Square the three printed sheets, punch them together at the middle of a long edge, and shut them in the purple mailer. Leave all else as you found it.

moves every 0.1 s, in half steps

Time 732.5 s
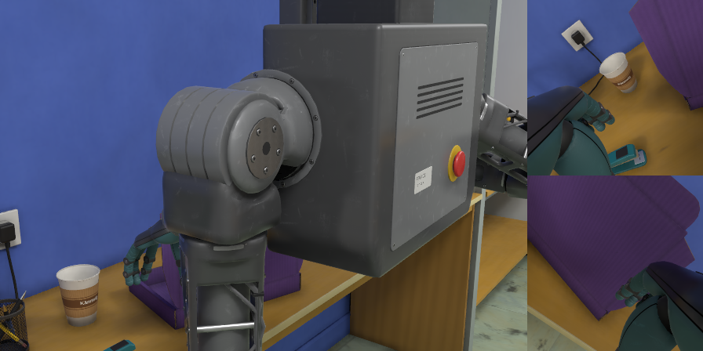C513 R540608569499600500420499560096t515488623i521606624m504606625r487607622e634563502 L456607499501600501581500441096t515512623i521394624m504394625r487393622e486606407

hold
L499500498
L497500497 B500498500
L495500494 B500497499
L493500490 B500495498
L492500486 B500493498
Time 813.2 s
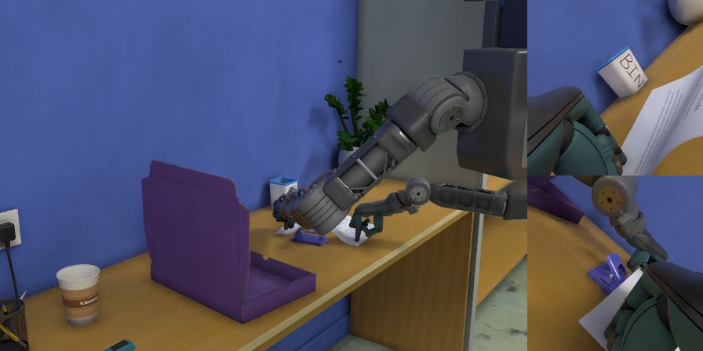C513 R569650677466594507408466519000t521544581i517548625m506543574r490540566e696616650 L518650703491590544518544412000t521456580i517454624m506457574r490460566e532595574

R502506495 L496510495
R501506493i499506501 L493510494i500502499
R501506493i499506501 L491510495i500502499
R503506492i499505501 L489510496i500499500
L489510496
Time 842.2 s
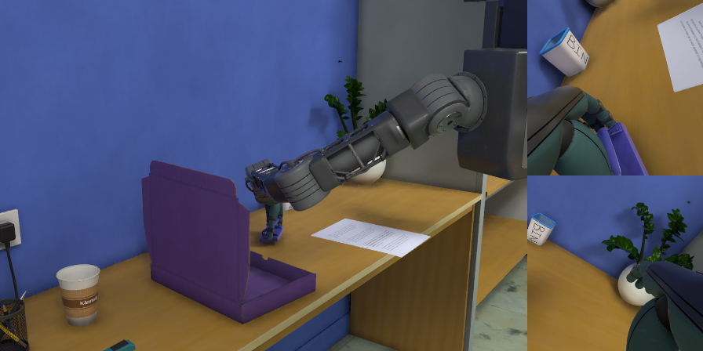C513 R653592731483597520437474573096t515463606i521630607m504631608r488630604e752587665 L509646683500600499479500402091t514510624i521405625m504404625r488406621e521582575

L483500506503458501500
L484500507502460499500
L482498508500460500500
L482498508500460500500
L481498506500458500500
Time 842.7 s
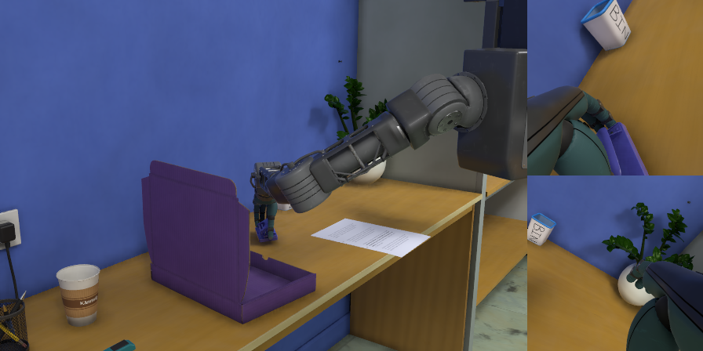C513 R653592731483597520437474573096t515463606i521630607m504631608r488630604e752587665 L504646685500600500514500401091t514510624i521405625m504404625r488406621e521582573

L483500506500458500500
L484500507500460500500t501476504i499516501
L484500507500460500500
L481498506500458500500
L483498506500458500500
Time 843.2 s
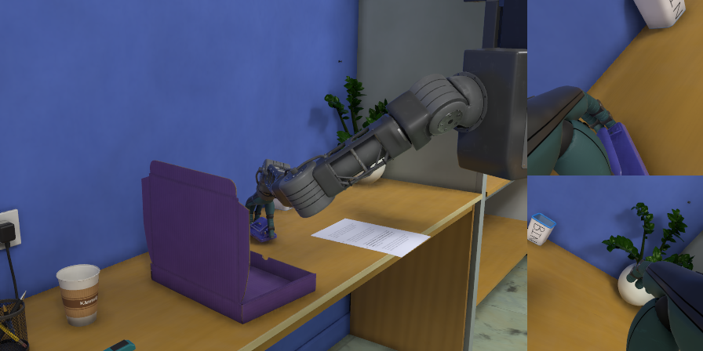C513 R653592731483597520437474573096t515463606i521630607m504631608r488630604e752587665 L500646686500600500548500412090t515510624i521405625m504404625r488406621e523585575

L483502506501462502500
L487504506501468502500
L491512504500478500500
L496518502500488500500
L497518499
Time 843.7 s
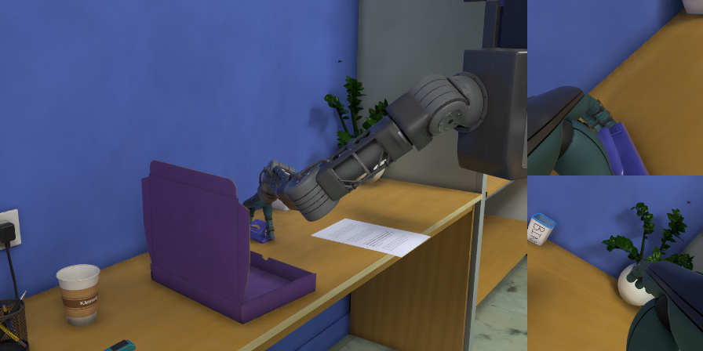C513 R653592731483597520437474573096t515463606i521630607m504631608r488630604e752587665 L497649687500600500565500424091t516511624i521405625m504405625r488406621e526589579

Lt500478504r500503500
R500500500
L499504498500500500500
Lt498476504i500514501m500506500
L501504497t499486503i500509501m500504500r500502500
Lt500498501i500501500m500501500r500501500
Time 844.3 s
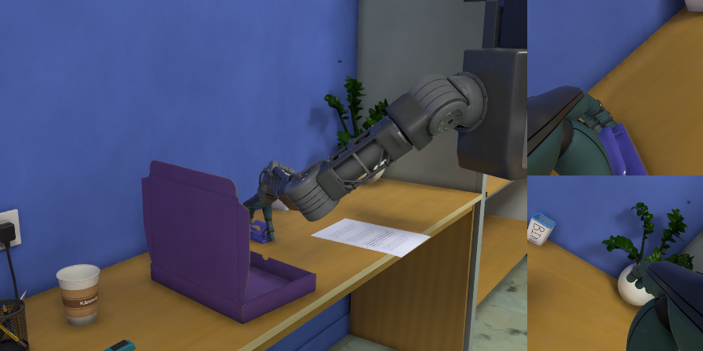C513 R653592731483597520437474573096t515463606i521630607m504631608r488630604e752587665 L497649687500600500566500425091t516512623i521405625m504405625r488406621e527589579

Lt500502499i500498500m500498500r500498500
Lt500504498i500496500m500496500r500496500
Lt500506496i500491500m500488500r500488500
Lt499515491i500477490m500478492r500477493
Lt499514492r500480493
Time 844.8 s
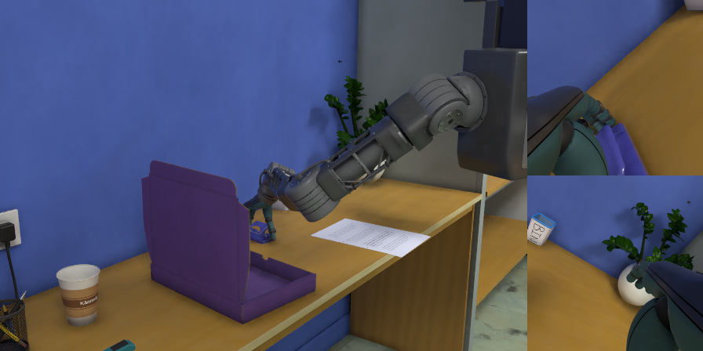C513 R653592731483597520437474573096t515463606i521630607m504631608r488630604e752587666 L497650687500600500565500424096t516521619i521393623m504392624r488393620e527589579

Lt499506496i500487492m500488493
Lt500499500r500495497
hold
hold
hold
L501470502
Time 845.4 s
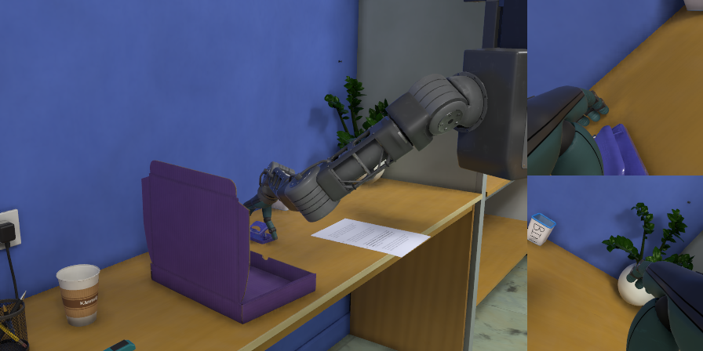C513 R653592731483597520437474573096t515463606i521630607m504631608r488630604e752587666 L497649687500600500565500424096t515526615i521380615m504380617r488380613e527589579

L501440502
L503422501
L510430498
L535442491503498503500e487484482
L563454484505498506500
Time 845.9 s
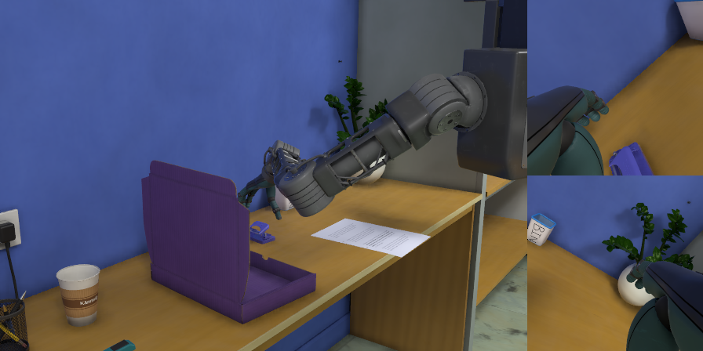C513 R653592732483597520437474573096t515463606i521630607m504631608r488630604e752587665 L502633686498600502566502425096t515526615i521380615m504380617r488380613e523585576

L591470478508498507500
L607482475508498507500
L614486475509498509500
L616486474509498511500
L616486474511498510500
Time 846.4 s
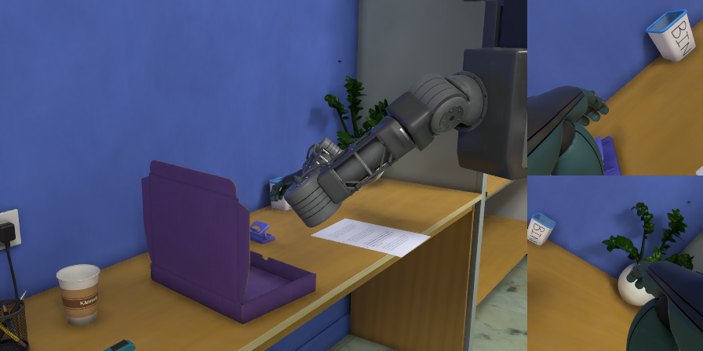C513 R653592731483597520437474573096t515463606i521630607m504631608r488630604e752586665 L528627680490599510567514427096t515526615i521380615m504380617r488380613e526589569

L616486474510498508500
L616486474509496509500e526530504
L616486476509496509500
L616486476509498509500
L616486474509498509500
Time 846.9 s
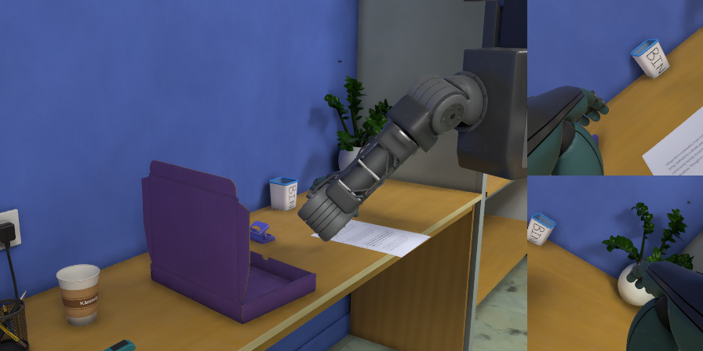C513 R653592731483597520437474573096t515463606i521630607m504631608r488630604e752586665 L556623674482597518567526431096t515526615i521380615m504380617r488380613e534597570

L616486474509498509500
L616488474509498511500e553540529
L617486473511498510500e557538533
L609486474510498508500e558534535
L571490483
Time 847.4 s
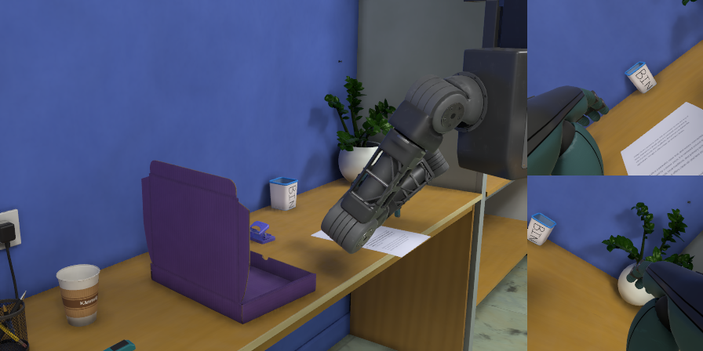C513 R653592731483597520437474573096t515463606i521630607m504631608r488630604e752586665 L584619667474593526566537435096t515526615i521380615m504380617r488380613e547607577

L528496494501500502500
hold
hold
L498502501500500500500
Li500501501m500501500
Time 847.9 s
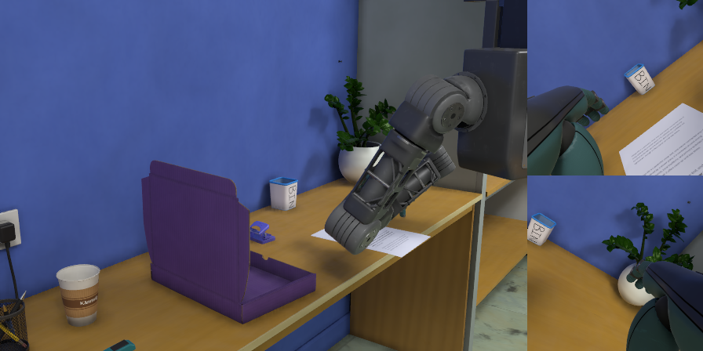C513 R653592731483597520437474573096t515463606i521630607m504631608r488630604e752586665 L585619667473593526566537435096t515526615i521380615m504380617r488380613e549608578

Lt500497502i498504503m500517503r500509503
L500500500t500493505i496509506m500554493r500543503
Lt500489507i495512507m501568471r501573479
Lt502490505i496510505m502553457r502565454
Lt500493503m502523470r501534456
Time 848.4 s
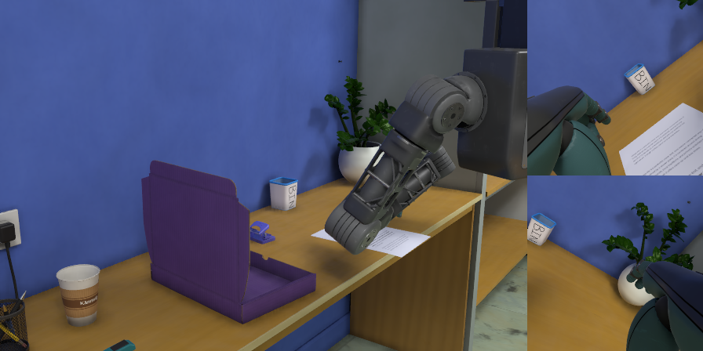C513 R653592731483597520437474573096t515463606i521630607m504631608r488630604e752587665 L585619667473593526566537435076t516514622i516393623m505453585r489457583e549608578

Lm501506487r501508476
Lm500502493r501501493
Lr501500495
hold
Lr500500497
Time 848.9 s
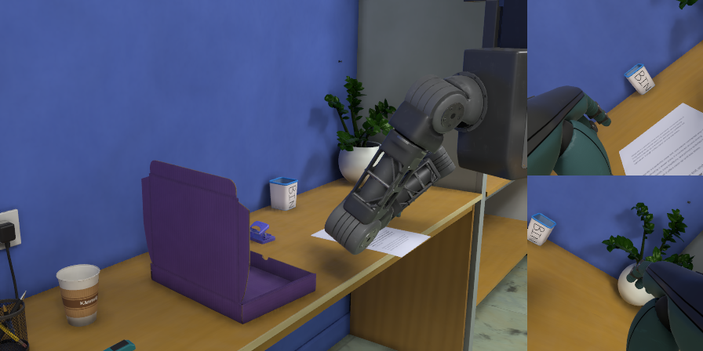C513 R653592731483597520437474573096t515463606i521630607m504631608r488630604e752587665 L585619667473593526566537435072t515513623i515394623m506457574r490460567e549608578

hold
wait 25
L520510491509498511500t500488502i500513502e524512489
L542520481519496522500t500483502i500519502e545526479
L561530474524496529500t500485501e560532473
L561528474525496530500t500490500i500512500e562528472
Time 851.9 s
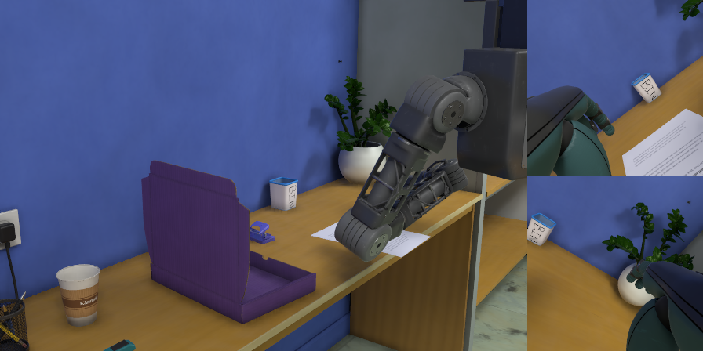C513 R653592731483597520437474573096t515463606i521630607m504631608r488630604e752587665 L591622664462586534563551441048t515497625i515411625m506457574r490460566e556612575

L555526477525496530500t500490499i500505500e562524472
L555526475527496530500t500494500i500505500e562522472
L555528475527496530500t500495500i500504500e563520474
L557528476527496530500t500497500i500504500e564516477
L554528478524496529500t500486499i501514499m500500498r500500498e564514482
